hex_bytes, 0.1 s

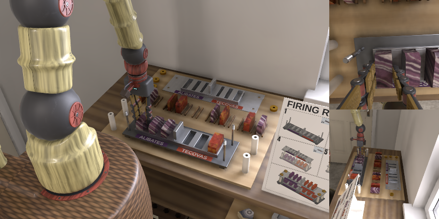R -145 877 1033, -1 100 0, 88 0 -47, 29. Base. Camera 956, -5 63 77, 100 8 0

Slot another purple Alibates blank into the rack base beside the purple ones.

800800800800800800B18800800800
